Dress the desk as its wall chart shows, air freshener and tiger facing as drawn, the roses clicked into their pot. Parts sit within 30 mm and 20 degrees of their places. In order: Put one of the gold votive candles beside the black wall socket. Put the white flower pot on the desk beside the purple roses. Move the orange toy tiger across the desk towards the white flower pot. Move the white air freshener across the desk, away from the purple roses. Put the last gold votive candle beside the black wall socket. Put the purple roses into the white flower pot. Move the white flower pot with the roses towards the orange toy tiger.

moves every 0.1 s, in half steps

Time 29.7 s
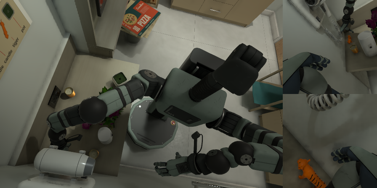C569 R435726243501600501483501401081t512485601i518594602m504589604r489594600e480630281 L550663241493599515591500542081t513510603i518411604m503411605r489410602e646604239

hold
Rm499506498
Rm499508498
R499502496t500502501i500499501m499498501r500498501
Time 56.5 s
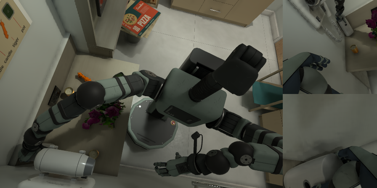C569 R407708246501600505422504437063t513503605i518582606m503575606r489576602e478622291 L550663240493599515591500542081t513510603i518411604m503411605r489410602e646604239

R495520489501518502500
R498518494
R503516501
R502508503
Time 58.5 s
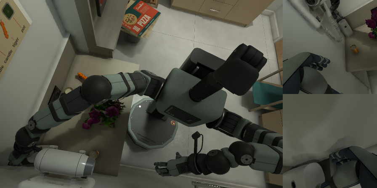C569 R408691244498600503427501431077t512496605i518587605m503584606r489585602e483615295 L550663241493599515591500542081t513510603i518411604m503411605r489410602e646604239

R519470507499462506500i500499500m500501499
R521478506498462504500
R523480506498464504500t500499500i500498500
R526480509496464505500
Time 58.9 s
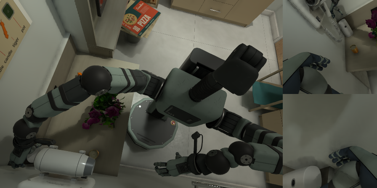C569 R412686245494600501449498414078t512495604i518585605m503585605r489585602e483612301 L550663240493599516591500542081t513510603i518411604m503411605r489410602e646604239

R528484510496464505500
R531488510498464504500
R531490510498462504500
R534492511496462505500
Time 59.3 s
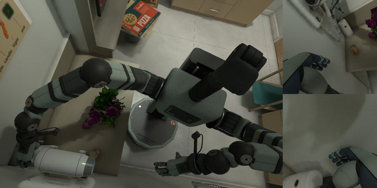C569 R418684247490599497476494403078t512494605i518584605m503585605r489585602e482610306 L550663241493599515591500542081t513510603i518411604m503411605r489410602e646604239

R534494511496464505500
R537496512496464505500
R537498512496464505500
R537502512496464505500
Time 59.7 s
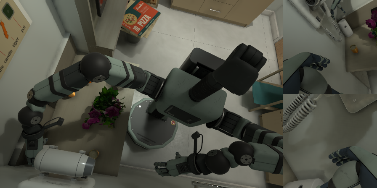C569 R425683249488599491503491400078t512494605i518584605m503585605r489585602e481610310 L550663241493599515591500542081t513510603i518411604m503411605r489410602e646604239

R537504512496462505500
R537506512496462505500
R537508512496464505500
R539508512496464505500
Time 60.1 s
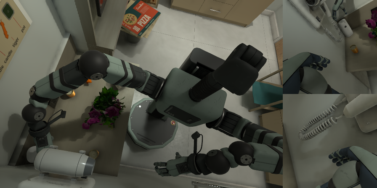C569 R433685252487598485531489406078t512494605i518584605m503585605r489585602e480611312 L550663241493599515591500542081t513510603i518411604m503411605r489410602e646604239

R541510511496464505500
R542514513494464506500
R542516513494464506500
R542518513494464506500
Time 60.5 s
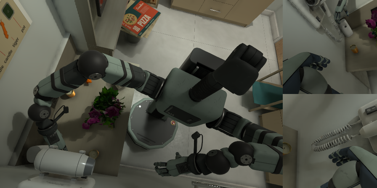C569 R441688254488597478556488418078t512494605i518584605m503585605r489585602e479611313 L550663241493599515591500542081t513510603i518411604m503411605r489410602e646604239

R541520511494464506500
R544524512494464506500
R545526510494464506500
R547530509494464506500
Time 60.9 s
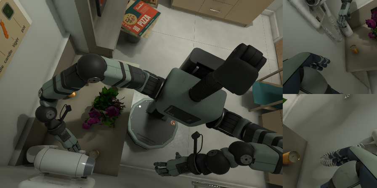C569 R450694256490595471577488437078t512494605i518584605m503585605r489585602e478613310 L550663241493599515591500542081t513510603i518411604m503411605r489410602e646604239

R546534508494464509500
R548540507494464509500
R548546504494466509500
R546558500493466512500
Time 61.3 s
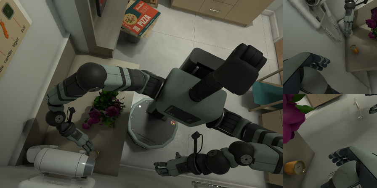C569 R460703257493593464592492461078t512494605i518584605m503585605r489585602e478615303 L550663241493599515591500542081t513510603i518411604m503411605r489410602e646604239

R543568496494466513500
R537578487493472512500
R528582481495480511500
R517570482497490507500
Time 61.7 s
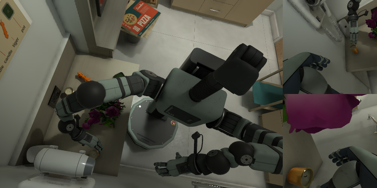C569 R468719254493591459598499481078t512494605i518584605m503585605r489585602e478623290 L550663240493599515591500542081t513510603i518411604m503411605r489410602e646604239

R508550487499496503500
R506526494
hold
hold
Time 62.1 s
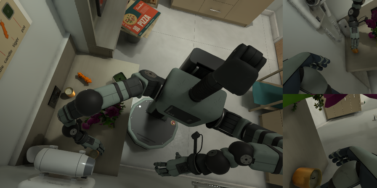C569 R469727252493591458599500483078t512494605i518584605m503585605r489585602e476628287 L550663241493599515591500542081t513510603i518411604m503411605r489410602e646604239

hold
hold
hold
R500498500
R498498501
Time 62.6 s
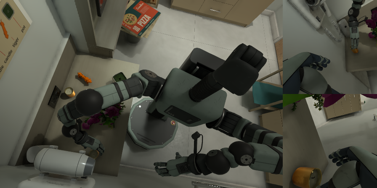C569 R468727252493591458599500483078t512494605i518584605m503585605r489585602e476628287 L550663240493599515591500542081t513510603i518411604m503411605r489410602e646604239

hold
hold
hold
R502514492
R499530484
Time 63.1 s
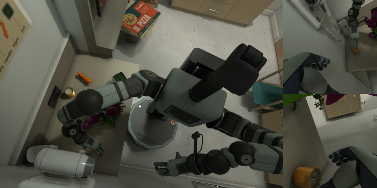C569 R468728251493591458599500483078t512494605i518584605m503585605r489585602e475630287 L550663241493599515591500542081t513510603i518411604m503411605r489410602e646604239

R498542479
R499548477
R500542478
R499532484
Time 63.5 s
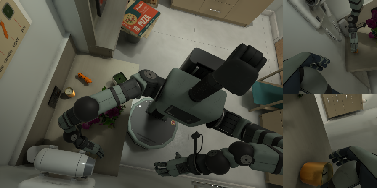C569 R467738246493591459599500483078t512494605i518584605m503585605r489585602e473638284 L550663240493599515591500542081t513510603i518411604m503411605r489410602e646604239

R500518493
hold
R503498501
hold
Rt500501500i500498500m500498500r500499500
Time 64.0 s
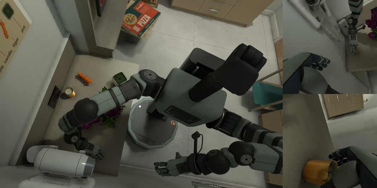C569 R467740245493591458599500483078t512494605i518584605m503585605r489585602e472641283 L550663241493599515591500542081t513510603i518411604m503411605r489410602e646604239

Rt500505500i500494500m500494500r500495500
R502500499t500508500i500491500m500491500r500492500
Rt500510500i500490500m500489500r500490500
R503500501t500510499i500490500m500489500r500489500
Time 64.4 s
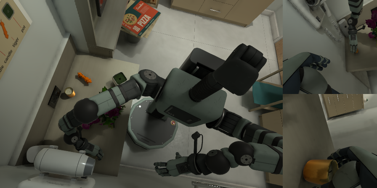C569 R467740244493591458599500483058t512503605i518574605m503574605r489576602e472641283 L550663240493599515591500542081t513510603i518411604m503411605r489410602e646604239

R503500501t500510500i500489500m500489500r500489500
R503502501t500510500i500489500m500489500r500489500
Rt500511500i500495500m500490500r500489500
R500500500t500499500i500499500m500501500r500495500
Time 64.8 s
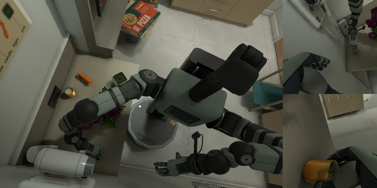C569 R467741244493591458599500483043t512510605i518566606m503565606r489563602e472642283 L550663241493599515591500542081t513510603i518411604m503411605r489410602e646604239

Rt501508499i500496499m500500499r500497500
R501498502t501516498i499491499m500497499
R501486502t502522496i499487498m500494499
R503472501
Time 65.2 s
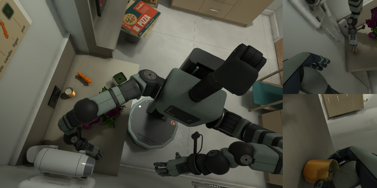C569 R467739244493591459599500483042t513512605i517567605m503566605r489561602e472641283 L550663240493599516591500542081t513510603i518411604m503411605r489410602e646604239

R503464501t501521495i500484497m501491498r500498500
R504464502
R504476502
R503490501t501521496
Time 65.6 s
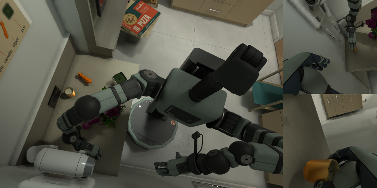C569 R467734244493591458599500483041t513512604i518566605m504565605r489560602e474636284 L550663241493599515591500542081t513510603i518411604m503411605r489410602e646604239

hold
hold
R497476507
R491452516500502500500
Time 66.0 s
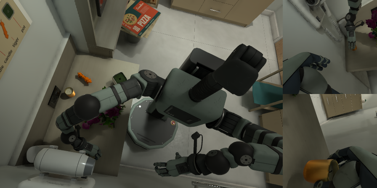C569 R466730245493591458599500483041t513512604i518566605m504565605r489559602e474634285 L550663240493599516591500542081t513510603i518411604m503411605r489410602e646604239

R479438533500512500500
R467436551500524500500
R456448563500532500500
R447462572500536500500
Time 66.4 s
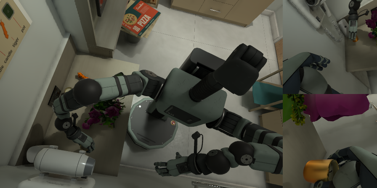C569 R458719257485591460593500464041t513512604i518566605m504565605r489559602e475624294 L550663241493599515591500542081t513510603i518411604m503411605r489410602e646604239

R443474577500538500500
R442482579500538500500
R442490579500536500500
R442496579500536500500
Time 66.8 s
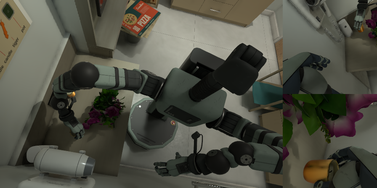C569 R444716274475591466580499440041t513512604i518566605m504565605r489559602e472621308 L550663241493599516591500542081t513510603i518411604m503411605r489410602e646604239

R441502578501538502500
R441506578501538502500
R443514577500536500500
R445522576500536500500
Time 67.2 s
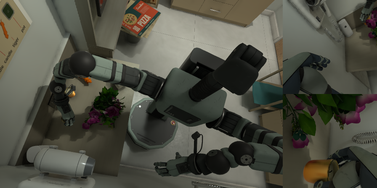C569 R430719291467591474560499420041t513512604i518566605m504565605r489559602e468624319 L550663241493599516591500542081t513510603i518411604m503411605r489410602e646604239

R447534572501538502500
R451546567501536502500
R461558553500530500500
R472566538500524500500e479554541
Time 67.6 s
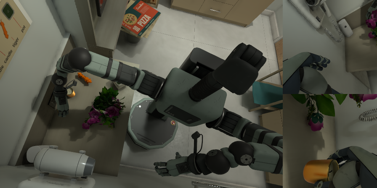C569 R420730304462591483538499408041t513511604i518566605m504565605r489559602e463632329 L550663241493599515591500542081t513510603i518411604m503411605r489410602e646604239

R486562522
R495548511499504503500
R501532504
R501520502
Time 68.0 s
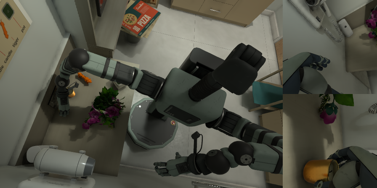C569 R418740307460591485535499406041t513512604i518566605m504565605r489559602e460641334 L550663240493599515591500542081t513510603i518411604m503411605r489410602e646604239

R503510501
hold
Rt502523496i499486498m500493499
hold
Rt502517498i499490499m500495499 L503498501500498500500
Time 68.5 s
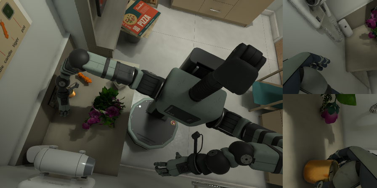C569 R418741306460590484535499406041t512511604i518565605m503565605r489559602e460642334 L550663241493599515591500542081t513510603i518411604m503411605r489410602e646604239

Rt501506500i500497500m500498500 L511496505500492500500
R504500502t500499500i501500500m501500500 L520492508500486500500e511498505
R504498502i500501500m500501500r500501500 L528486513500478500500e515500504
Ri500501500m500501500r500502500 L533484514500472500500e517500508
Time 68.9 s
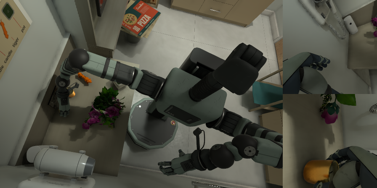C569 R418741306460590485535499406045t512509604i518567605m503566605r489560602e460642334 L554661242491599515584500554081t513510603i518411604m503411605r489410602e648604240

R504496502t500500499i500501500m500501500 L532484512500474500500e513500508
R504492502t500498500i500503500m500503500r500504500 L527486511500478500500e507500503
R509478503t501494500i500507500m500508500r500508500 L516492506500488500500
R518464505t501491500i500509500m500510500r500512500
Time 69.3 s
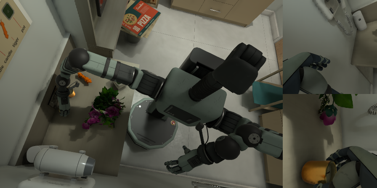C569 R419738307460590485535499406053t512506604i518572605m503571605r489566603e460640334 L558659244489599513577500564081t513510603i518411604m503411605r489410602e650604241

R527452504501500497500t501493500r500513500
R533446499501500494500t500496500i499504500r500510500
R544442487503502491500t500499500m500502500
R555442478506502484500
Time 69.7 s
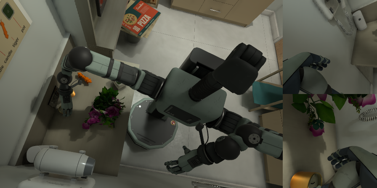C569 R427727306465593487534499406064t512500604i517577605m503577605r489577603e464630328 L558659244489599513577500564081t513510603i518411604m503411605r489410602e650604241

R559442473507502481500
R554444473507502481500
R548452478505502482500
R538462484504502488500
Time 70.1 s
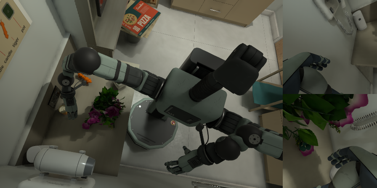C569 R439716300477597492532499405064t512500604i517577605m503578605r489578603e472618319 L558659244489599513577500564081t513510603i518411604m503411605r489410602e650604241

R522478493503500493500 L502498503
R508492497501500497500
hold
R501500502
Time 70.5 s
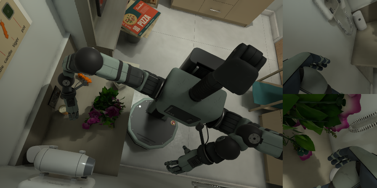C569 R440714300479598492532499405064t512500604i517577605m503578605r489578603e474615318 L558659244489599513577500564081t513510603i518411604m503411605r489410602e650604241

hold
hold
L506500501
L507498503
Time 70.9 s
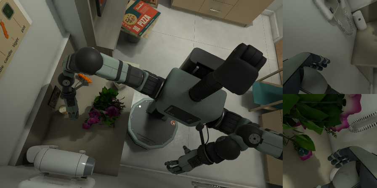C569 R440714300479598492532499405064t512500604i517577605m503578605r489578603e474615318 L558659244489599513577500564081t513510603i518411604m503411605r489410602e650604241

L507498503
hold
hold
hold
B500500497
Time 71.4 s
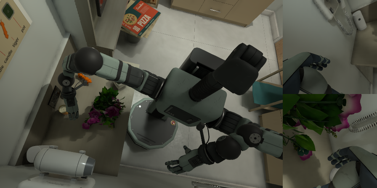C569 R440714300479598492532499405064t512500604i517577605m503578605r489578603e474615318 L558659244489599513577500564081t513510603i518411604m503411605r489410602e651604241

B499501490
R504498502 B497502481
B496503474
B496503467
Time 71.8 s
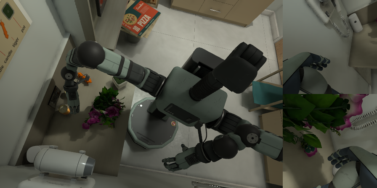C569 R441714310479598494526499403064t512500604i517577605m503578605r489578603e476615324 L555659247490599514581500559081t513510603i518411604m503411605r489410602e648604239

R503498501 B495504459
B494505452
B493505446
B493506440
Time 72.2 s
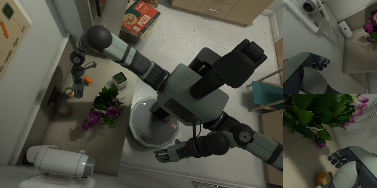C569 R445714333478598497511499401064t512500604i517577605m503578605r489578603e480615341 L548659253492599515589500546081t513510603i518411604m503411605r489410602e639604232

B492507435
B492507430
B491507426
B491508423
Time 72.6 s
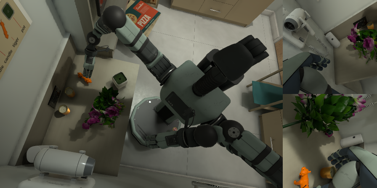C569 R456714365478598502489499401064t512500604i517577605m503578605r489578603e492615364 L540659265496599517597500526081t513510603i518411604m503411605r489410602e624604225

B490508421
B490508419
B490509417
B491509417
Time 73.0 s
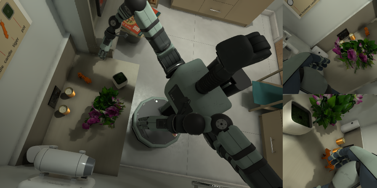C569 R477714398479598507465499406064t512500604i517577605m503578605r489578603e512615388 L534659280500599517600500501081t513510603i518411604m503411605r489410602e606604220

B490508418
B490508419
B491508421
B491508424
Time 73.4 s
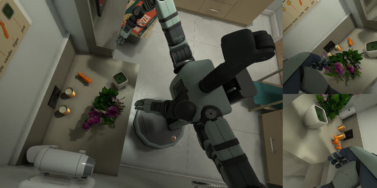C569 R505714424481598512443499418064t512500604i517577605m503578605r489578603e537615406 L531659296504599516597500477081t513510603i518411604m503411605r489410602e586604220

B491507427
B492507431
B492507437
B493506442
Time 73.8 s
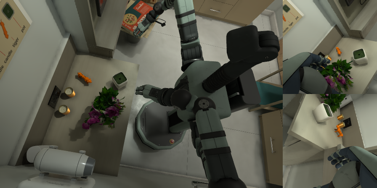C569 R533714440484598515428499431064t512500604i517577605m503578605r489578603e561615416 L532659309507599515591500458081t513510603i518411604m503411605r489410602e570604224

B494505448
B495504454
B495504462
B496503469
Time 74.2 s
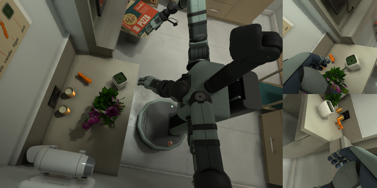C569 R552714447486598517419499441064t512500604i517577605m503578605r489578603e578615420 L534659318509599514584500446081t513510603i518411604m503411605r489410602e560604228

B497502476
B498501484
B499501492
hold
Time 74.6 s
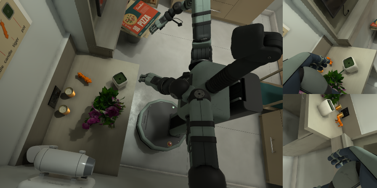C569 R558714449487598518417499445064t512500604i517577605m503578605r489578603e584615421 L535659320510599514582500442081t513510603i518411604m503411605r489410602e557604230

hold
hold
hold
R499498496
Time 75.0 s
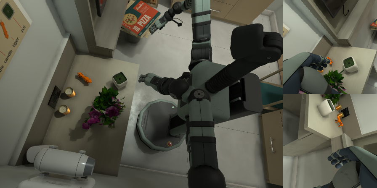C569 R558714448487598518417499445064t512500604i517577605m503578605r489578603e584615421 L535659320510599514582500443081t513510603i518411604m503411605r489410602e557604230

R486498483497504502500t500497500i500504500m500504500r500504500
R466498467492508506500t500493500i500507500m500507500r500508500
R444498453486512507500t500491499i500507500m500510500r500510499
R430500446482516509500t500490498i500510498m500511499r500510498
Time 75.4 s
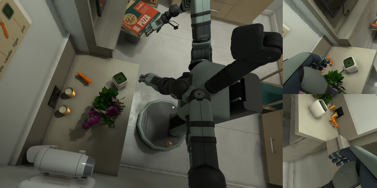C569 R548715441484598511413491451080t512493604i517585605m503586606r489586602e583615419 L535659320510599514582500443081t513510603i518411604m503411605r489410602e557604230

R422500441481518511500t500489496i500511496m500511497r500511496
R420498438481518511500t500488495i500512494m500511495r500511495
R419498434482518512500t500489494i500511494m500510494r500512494
R423498431482518512500t500489493i500512492m500512492r500511493
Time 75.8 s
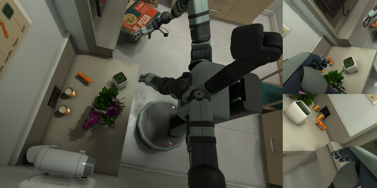C569 R530715427477597500409478466081t513480598i517596601m503599600r489600597e579615418 L535659320510599514582500443081t513510603i518411604m503411605r489410602e557604230

R426498429479518512500t498489491i500513490m500511491r500512491
R430498424479518512500t500492493i500511491m500509492
R434500419481518511500i500508493
R437500417482518512500t501498498i500504496m500503498
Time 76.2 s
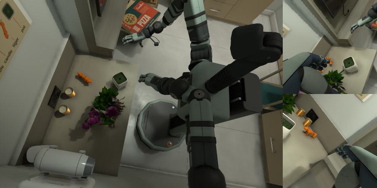C569 R514715410468594489407466483081t512471591i517609592m503609591r489610589e573617416 L535659320510599514582500443081t513510603i518411604m503411605r489410602e557604230

R441500415482518512500
R447498413481518511500
R452498410479518512500
R457500406479518512500
